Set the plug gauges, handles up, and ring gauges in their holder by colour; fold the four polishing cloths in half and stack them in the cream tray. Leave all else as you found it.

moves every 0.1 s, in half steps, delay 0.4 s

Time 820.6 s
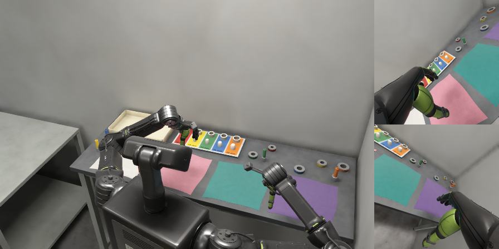C535 R571755486500600500555500583096t515488623i521606624m504606625r487607622l472604602e594735405 L488746559500600500447500415077t515500624i523410625m506406625r490459566l478461560e409735542

L430524505500490500500t500495500i500504500l500500499
L428526506500490500500t501479497i499510499m500510498r500500497l500500498
L428526506500490500500t500494500i500504500m500504500r500500499l501500500
L426528504500488500500t500505500i500498500m500499500r500500501
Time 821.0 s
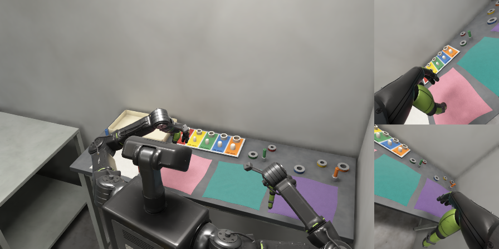C535 R571755486500600500555500583096t515488623i521606624m504606625r487607622l472604602e594735405 L478749560500600500451500413058t515489624i524417625m506416625r490460566l478461560e400737539

L426526504500488500500
L428526504500490500500
L428526504500490500500
L430524505500490500500
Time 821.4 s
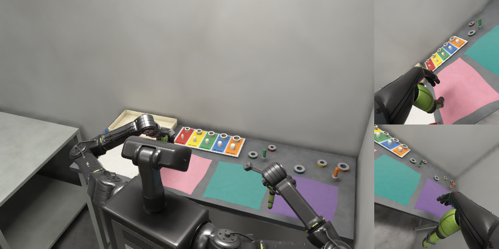C535 R571755486500600500555500583096t515488623i521606624m504606625r487607622l472604602e594735405 L460756561500600500459500409043t515480624i524423625m506422625r490460565l479461559e379735529

L435522503500490500500
L443520503500492500500
L453516502500492500500
L463512502500494500500
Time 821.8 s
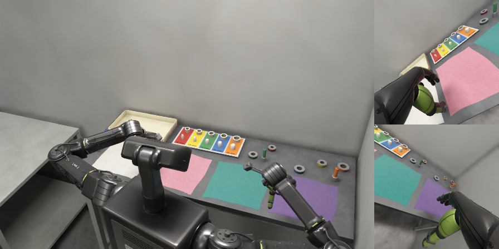C535 R571755486500600500555500583096t515488623i521606624m504606625r487607622l472604602e594735405 L446762562500600500466500406052t515487624i524420625m506420625r490460566l479461560e367729520

L473508502500496500500
L484506501
hold
L498498498
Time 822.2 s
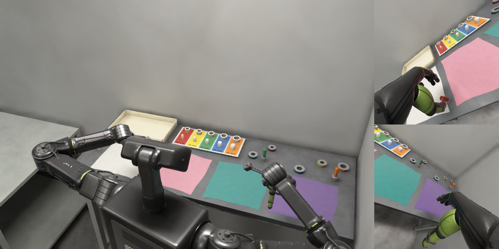C535 R571755486500600500555500583096t515488623i521606624m504606625r487607622l472604602e594735405 L434766563500600500472500404052t515487624i524420625m506420625r490460566l479461560e358718508

hold
hold
hold
hold
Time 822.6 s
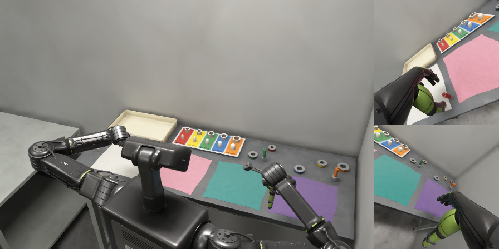C535 R571755486500600500555500583096t515488623i521606624m504606625r487607622l472604602e594735405 L431767564500600500473500404052t515487624i524420625m506420625r490460566l479461560e356714505

L501496496
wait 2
Lt500498500i500501500m500501500
L500504500t500494500i500505500m500505500
L498510502
L496518501t500495500i500505500m500505500
L495524503t500496500i500505500m500504500
L498534502500498500500m500504500
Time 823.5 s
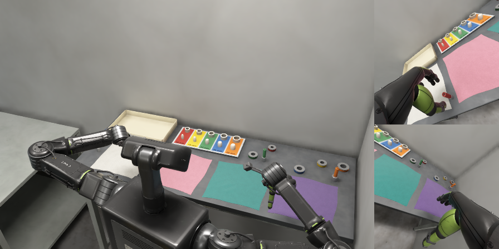C535 R571755486500600500555500583096t515488623i521606624m504606625r487607622l472604602e594735405 L431767563500600500473500404050t515486624i524420625m506420625r490460566l479461560e356714505

L500540500t500501500i500500501m501500500
L500536498t500490498i500505499m500505499r500500498l500500499
L500528498t500498500i500501500m500501500r499500500l500501500
L498520498t500490499i499506499m500505499r500500499l500500499
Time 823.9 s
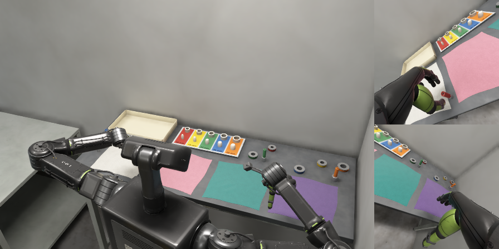C535 R571755486500600500555500583096t515488623i521606624m504606625r487607622l472604602e594735405 L430772564500600500473500404037t515479624i524427625m506427625r490460566l479461560e356714505

L500514498t500503501i500499500m500499501r500500501l500500501
L500506498
hold
hold
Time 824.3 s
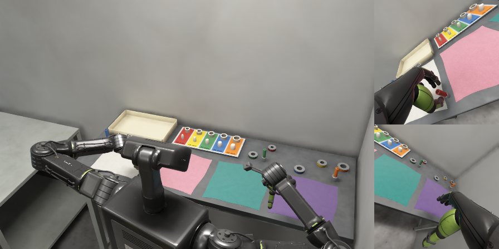C535 R571755486500600500555500583096t515488623i521606624m504606625r487607622l472604602e594735405 L430780564500600500473500404029t515475624i524430625m506430625r490460566l479461559e357716507

hold
Lt500495500i500504500m500505500
hold
Lm500505500
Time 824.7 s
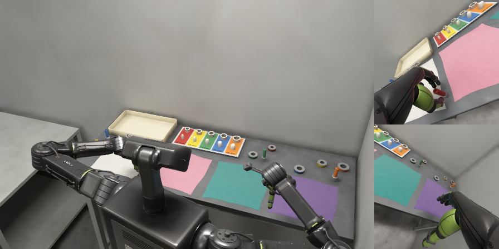C535 R571755486501600500555500583096t515488623i521606624m504606625r487607622l472604602e594735405 L430781564500600500473500404032t515477624i524430625m506429625r490460566l479461560e357716507

Lt500496500i500504500m500505500
Lm500505500
Lt500496500i500504500m500505500
Lt500496500i500504500m500506500
Lt500496500i500504500m500505500
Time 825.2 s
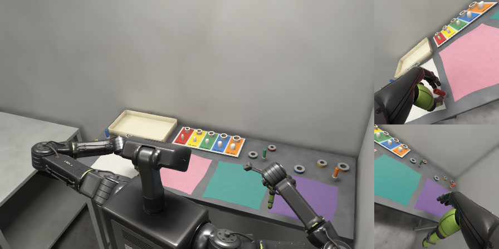C535 R571755486501600500555500583096t515488623i521606624m504606625r487607622l472604602e594735405 L430781564500600500473500404023t515472624i524433625m506435626r490460566l479461560e357716507

Lt499496500i500504500m500506499
Lt499501500i500504500m500501499
Li500504500
Li500504500
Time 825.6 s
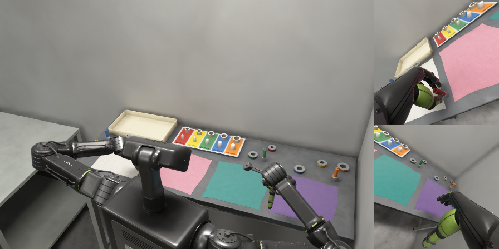C535 R571755486500600500555500583096t515488623i521606624m504606625r487607622l472604602e594735405 L430781564500600500473500404012t516467624i524439625m506442626r490460566l479461560e357716507

Li500505500
Li500503500
Lt501492498i499502499m500502499r500500499l500500499
Lt501487496i499502498m500504498r500500497l500500497
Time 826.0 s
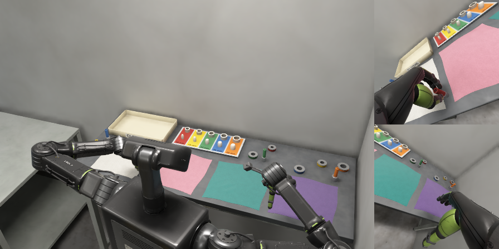C535 R571755486500600500555500583096t515488623i521606624m504606625r487607622l472604602e594735405 L430781564500600500473500404011t515468625i524443625m506443625r490460566l479461560e357716507

Lt501490497l501500497
Lt501490497i499505498m500505498r500500497
Lt501490497i499506498m500506498r500500497l501499497
hold
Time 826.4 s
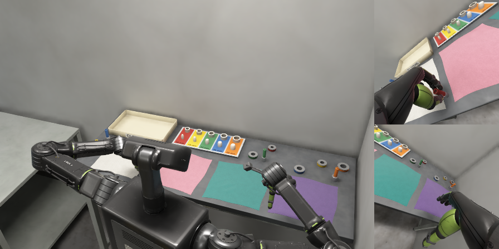C535 R571755486500600500555500583096t515488623i521606624m504606625r487607622l472604602e594735405 L430781564500600500473500404008t515467624i524445625m506443625r490460566l479461559e357716507

Lr500500497l500500498
L500492498r500500497l500500498
L500482498500502500500
L500468498r500499497l500499498
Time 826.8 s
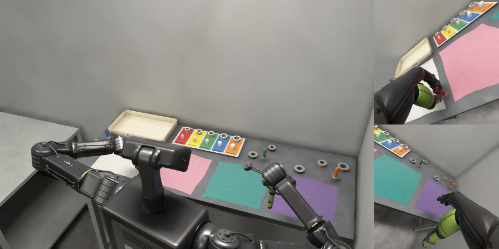C535 R571755486500600500555500583096t515488623i521606624m504606625r487607622l472604602e594735405 L430782564500600500473500404007t515466624i524445625m506443625r490460562l479460556e357716507

R500498498 L500456498500502500500
L503446496500504500500
L509440497500506500500t501489497m499506497r499499499l500499499
L521442495500508500500t501487496i498506498m499507496
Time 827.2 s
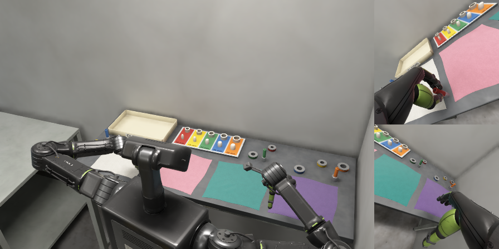C535 R571755486500600500555500583096t515488623i521606624m504606625r487607622l472604602e594735405 L430780564500600500473500404007t515466624i524445625m507443625r490460559l479460553e357715506

L539452494500508500500t501485495i498507497m499508496r500499499l500499499
L560468496500510500500r500498499
L574482494500512500500t501485495
L582490493500512500500e558570568
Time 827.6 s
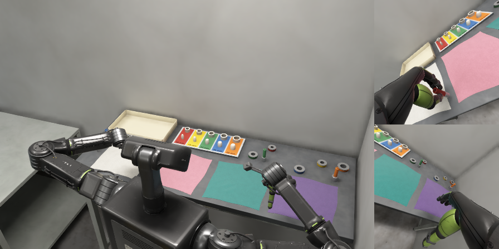C535 R571755486501600500555500583096t515488623i521606624m504606625r487607622l472604602e594735405 L431769564500600500470500405007t515466624i524445625m506443625r490459557l478459552e356714505

L586490494502514500500
L586490492502514500500
L585492490500512500500
L581490491500512500500
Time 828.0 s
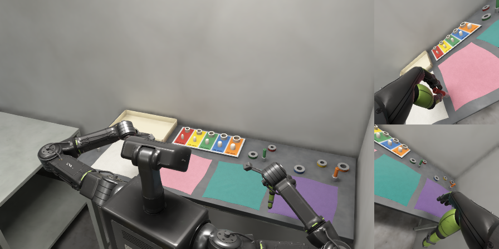C535 R571755486501600500555500583096t515488623i521606624m504606625r487607622l472604602e594735405 L445762563500600500462500408006t515466624i524445625m506444625r490457556l478458551e366729519

L576490492500512500500
L568492493500510498500
L556494493502510498500
L543494495502508500500
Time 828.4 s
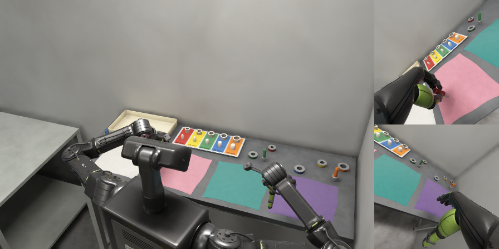C535 R571755487501600500555500583096t515488623i521606624m504606625r487607622l472604602e594735405 L464761562500600500453500412006t515466624i524445625m506444625r490457556l478458551e383739531

L531496495500506500500
L519496497
hold
L500498498
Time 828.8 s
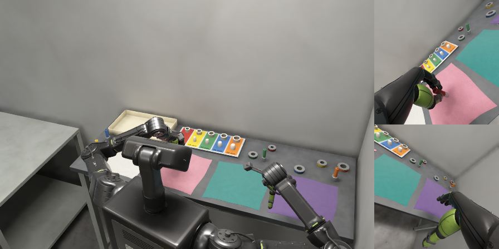C535 R571755486500600500555500583096t515488623i521606624m504606625r487607622l472604602e594735405 L478760561500600500446500416006t515466624i524445625m506444625r490457556l478458551e396742537

hold
hold
hold
hold
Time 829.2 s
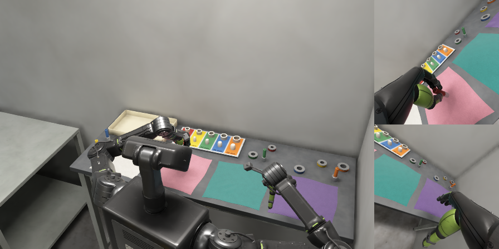C535 R571755486500600500555500583096t515488623i521606624m504606625r487607622l472604602e594735405 L482760561500600500444500417006t515466624i524445625m506444625r490457556l478458551e398742537

L496496499
hold
L498498500
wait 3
B505501503
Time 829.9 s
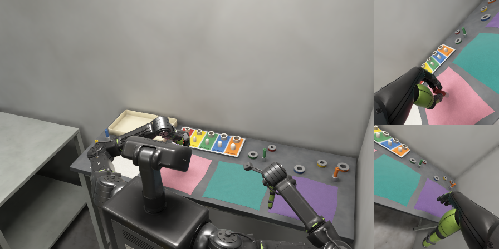C535 R571755486500600500555500583096t515488623i521606624m504606625r487607622l472604602e594735405 L482759561500600500444500417006t515466624i524445625m506444625r490457556l478458551e398742537

B515503507
B525505512
B534507517
B542509521
B549511524
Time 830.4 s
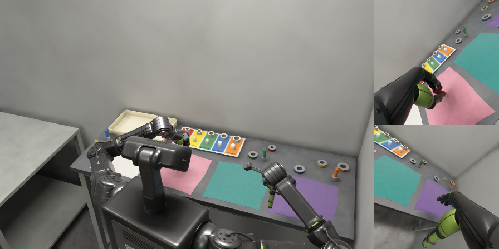C535 R571754488501600500555499584096t515488623i521606624m504606625r487607622l472604602e594735406 L481759562500600501445501417006t515466624i524445625m506444625r490457556l478458551e398742538

B553512526
B555512528
B556512528
B555512527
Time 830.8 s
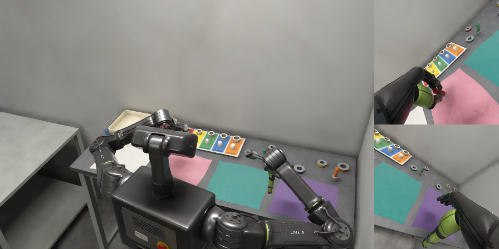C535 R574755513500600500549500587096t515488623i521606624m504606625r487607622l472604602e602735433 L479759581500600500450500413006t515466624i524445625m506444625r490457556l478458551e398743552

B551511525
B545510523
B538509519
Lt500485495m500508496 B530507515
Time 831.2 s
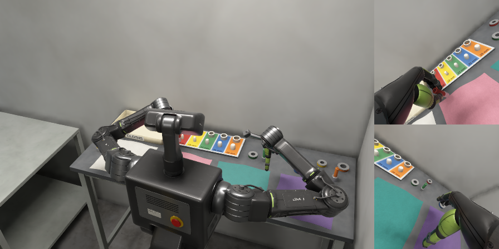C535 R575755542500600500543500590096t515488623i521606624m504606625r487607622l472604602e608735460 L476760603500600500457500410006t515466624i524445625m506444625r490457556l478458551e397742565

B521504510
B511502505
hold
hold
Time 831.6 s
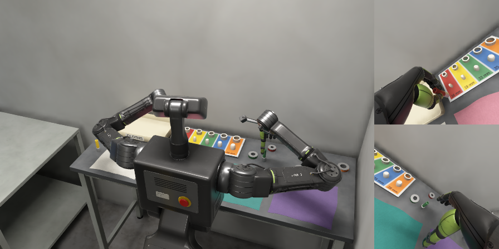C535 R573755569500600500536500593096t515488623i521606624m504606625r487607622l472604602e613735493 L470760623500600500463500407006t515466624i524445625m506444625r490457556l478458551e393742581

hold
hold
hold
hold
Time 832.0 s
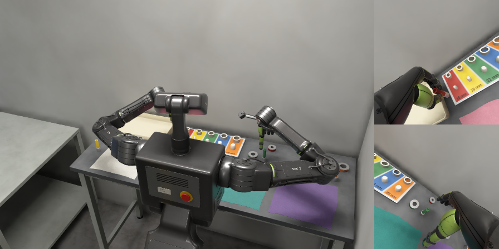C535 R573754572501600500535500594096t515488623i521606624m504606625r487607622l472604602e613735497 L469759625500600500464500407006t515466624i524445625m506444625r490457556l478458551e393742583

hold
hold
hold
L500498500
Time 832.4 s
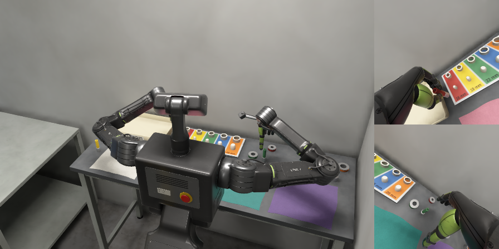C535 R573755572500600500536500593096t515488623i521606624m504606625r487607622l472604602e613735497 L470760625500600500464500407006t515466624i524445625m506444625r490457556l478458551e393743583

L505500505
L510502512
L515502521
L522504528
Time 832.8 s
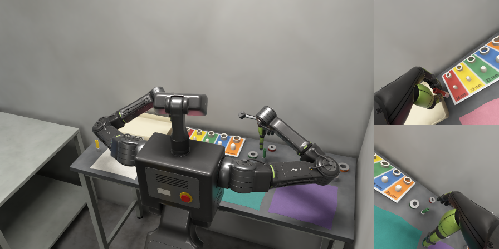C535 R573755572500600500535500593096t515488623i521606624m504606625r487607622l472604602e613735497 L469760625500600500464500407006t515466624i524445625m506444625r490457556l478458551e393742583

L527506535
L531508544
L536510549
L536512551
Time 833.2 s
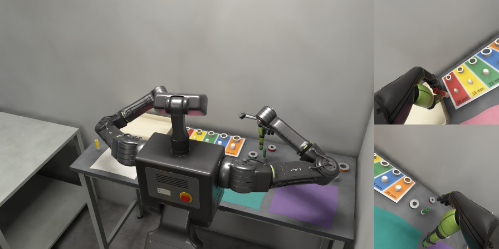C535 R573755572500600500535500593096t515488623i521606624m504606625r487607622l472604602e613735497 L472760629500600500464500407006t515466624i524446625m506444625r490457556l478458551e396743585

L533514546
L526516537
L517524521
L507528507
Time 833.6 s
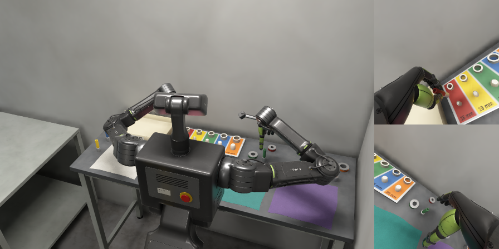C535 R573755572501600500535500593096t515488623i521606624m504606625r487607622l472604602e613735497 L479763639500600500464500407006t515466624i524446625m506444625r490457556l478458551e404744589

L500526500
L498518498i499506498m499509495
L498510498
hold
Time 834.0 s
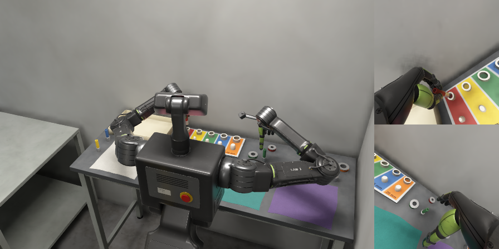C535 R573755572500600500535500594096t515488623i521606624m504606625r487607622l472604602e613735497 L484768646500600500464500407006t515466624i524446625m506444625r490457556l478458551e411746591

hold
hold
L498498500
L498502502
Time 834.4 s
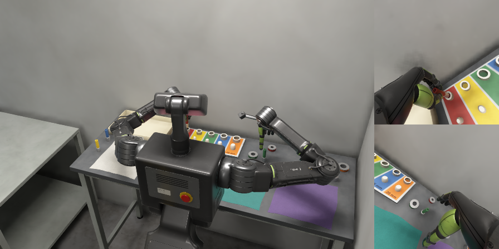C535 R573755572500600500535500593096t515488623i521606624m504606625r487607622l472604602e613735497 L484772646500600500464500407006t515466624i524446625m505444624r490457556l478458551e411748590

L498506502
L498506498
L500506498
L500506498
L498506498
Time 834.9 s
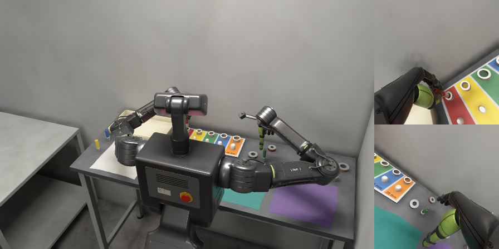C535 R573755572500600500535500593096t515488623i521606624m504606625r487607622l472604602e613735497 L484772647500600500464500407006t515466624i524446625m505444624r490457556l478458551e411748590

L498506498
L498506498
L498506498
L498506498
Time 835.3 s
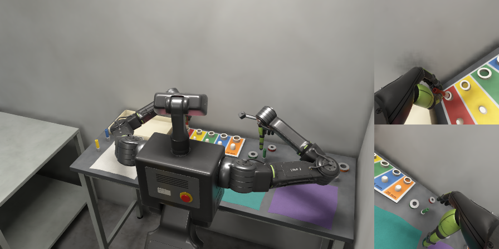C535 R573755572500600500535500593096t515488623i521606624m504606625r487607622l472604602e613735497 L484774647500600500464500407006t515466624i524446625m505444624r490457556l478458551e411749590

L498504498
L500504498
L500506500
L500508498
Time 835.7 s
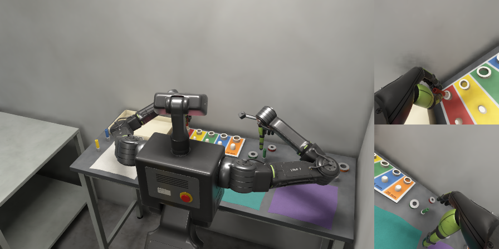C535 R573755572500600500535500593096t515488623i521606624m504606625r487607622l472604602e613735497 L484776647500600500464500407006t515466624i524446625m505444624r490457556l478458551e411750589

L498506498
L498506498
L498506498
L498498498
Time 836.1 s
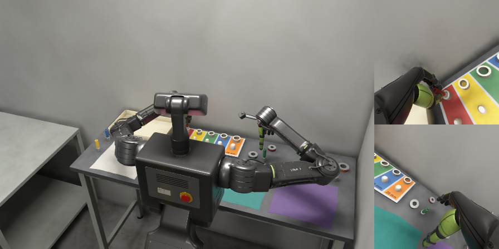C535 R573755572500600500535500593096t515488623i521606624m504606625r487607622l472604602e613735497 L484778647500600500464500407006t515466624i524446625m505444624r490457556l478458551e411751589

hold
hold
hold
hold
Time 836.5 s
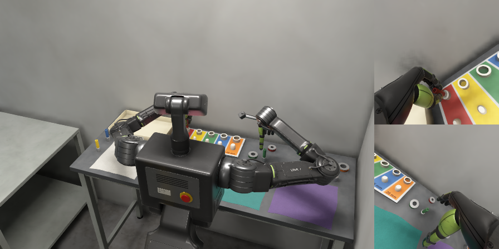C535 R573755572500600500535500593096t515488623i521606624m504606625r487607622l472604602e613735497 L484779647500600501464501407005t515466624i524446625m505444624r490457556l478458551e410751589

hold
Lt501488496i498505498m500507496
Lt500496499i499502500m500503499
Lt500501500i500499500m500499500
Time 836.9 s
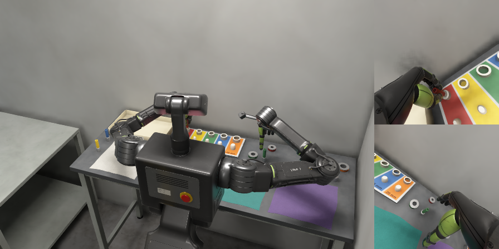C535 R573755572500600500535500593096t515488623i521606624m504606625r487607622l472604602e613735497 L484779647500600500464500407005t515466624i524446625m505444624r490457556l478458551e411751589

Lt500503500i501497500m500497500
Lt500504500i501495500m500495500
Lt500509500i501487500m500489500r500501502l500500502
Lt500507500i500489500m501491501r500502506l501502505
Lt500503500r500502504l501503505
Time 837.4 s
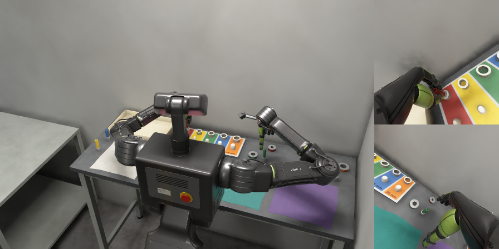C535 R573755572500600500535500594096t515488623i521606624m504606625r487607622l472604602e613735497 L484779647500600500464500407008t515467624i524445625m505443624r490457556l478458551e411751589

Lr500503504l501502505
Lr500502504l500500503
Ll500500502
Li499500500l500500502
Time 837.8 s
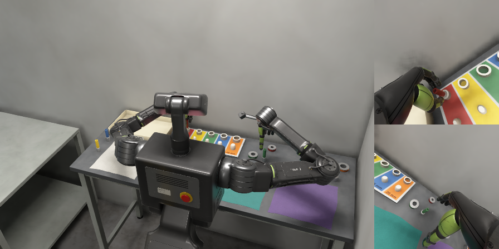C535 R573755572500600500535500593096t515488623i521606624m504606625r487607622l472604602e613735497 L484779647500600500464500407027t514475624i525433625m506433625r490458560l478459554e410751589

Lr500499502
hold
hold
L498486498
L498472498
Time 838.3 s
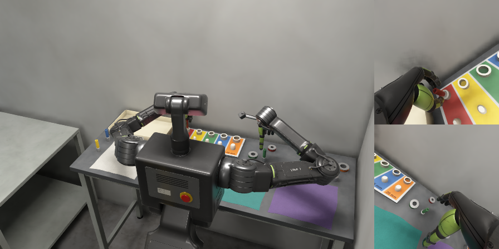C535 R573755572500600500535500593096t515488623i521606624m504606625r487607622l472604602e613735497 L484779647500600500464500407027t514474624i524432625m506432625r490461564l478461559e410751589

L498458500
L498448500
L492440497500498500500
L481440493
L456454487500496500500
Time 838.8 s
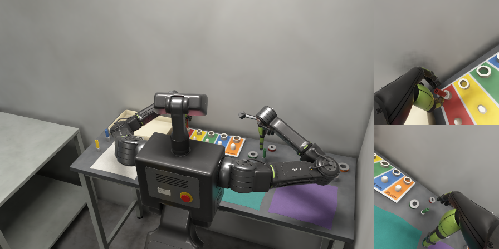C535 R573755572500600500535500593096t515488623i521606624m504606625r487607622l472604602e613735497 L484775647500600500464500407027t514474624i523432625m506432625r490460566l478460560e411749590

L430474480498494500500t501507500i500493500m500493500
L415490476498492500500
L409496475500492500500
L409498473500492500500t500502500
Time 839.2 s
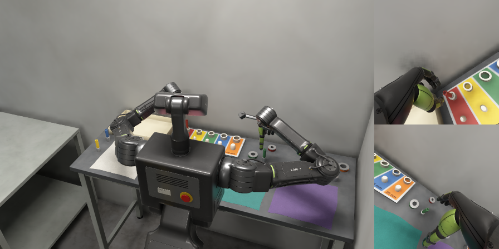C535 R573755572500600500535500593096t515488623i521606624m504606625r487607622l472604602e613735497 L481763646500600501465501406027t514474624i523432625m506432625r490460566l478460560e409744590

L409498473500492500500e421480452
L409498473498492502500
L407498472498492500500
L409498473500492500500
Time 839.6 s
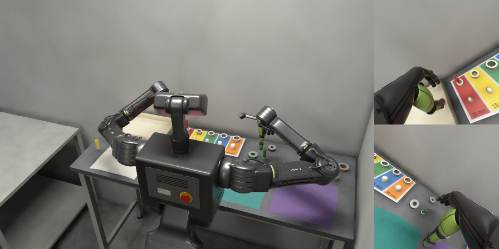C535 R573755572500600500535500594096t515488623i521606624m504606625r487607622l472604602e613735497 L463761641500600500471501404041t515481624i523425625m506425625r490460566l478460560e392744582

L409496473500492500500
L409496473500492500500
L409498475500492500500
L411498473498492500500
